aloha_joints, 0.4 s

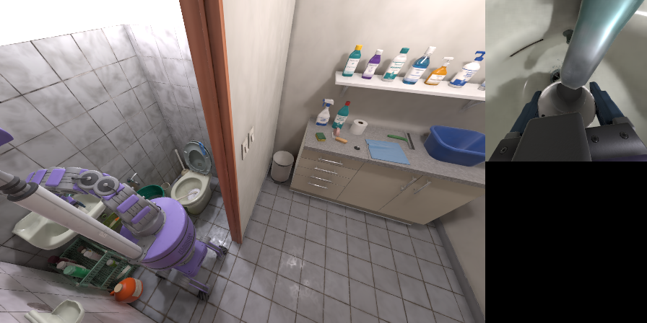R joints 11 20 -18 17 16 13 23, 666 83 785, 20 -5 -98, -22 -98 1, 76. Torso joints 20. Base. Camera -596 153 1785, 26 -64 -73, -94 -35 -3
[0.184, 0.346, -0.308, 0.294, 0.280, 0.230, 0.402, 0.81, 0.020, 0.000, 0.000, 0.000]

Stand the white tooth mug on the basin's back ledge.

[0.160, 0.323, -0.298, 0.301, 0.306, 0.245, 0.381, 0.78, 0.020, 0.000, 0.000, 0.000]
